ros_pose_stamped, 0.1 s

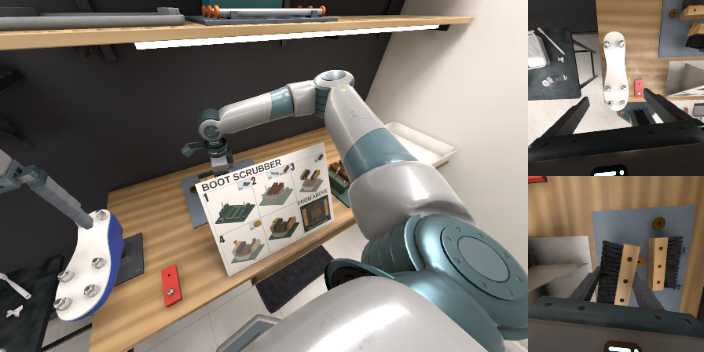R 581 -180 91, 0 0 -100, 95 -31 0, 68. L 469 202 290, 0 0 -100, 0 -100 0, 128. Base. Camera 124 -46 588, 59 -41 -69, -57 -83 0
right_pose: {position: {x: 0.5811, y: -0.1801, z: 0.0907}, orientation: {x: -0.809, y: -0.588, z: -0.002, w: 0.001}}
right_gripper: {position: 0.0684}
left_pose: {position: {x: 0.4692, y: 0.2022, z: 0.2896}, orientation: {x: 1.000, y: 0.000, z: -0.001, w: 0.000}}
left_gripper: {position: 0.1280}
base: {forward: 0.0000, left: 0.0000, turn_left: 0.000}

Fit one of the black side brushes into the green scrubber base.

right_pose: {position: {x: 0.5847, y: -0.2408, z: 0.1237}, orientation: {x: -0.841, y: -0.541, z: -0.002, w: 0.001}}
right_gripper: {position: 0.0584}
left_pose: {position: {x: 0.4690, y: 0.2016, z: 0.2893}, orientation: {x: 1.000, y: 0.000, z: 0.000, w: -0.001}}
base: {forward: -0.0002, left: -0.0001, turn_left: 0.000}
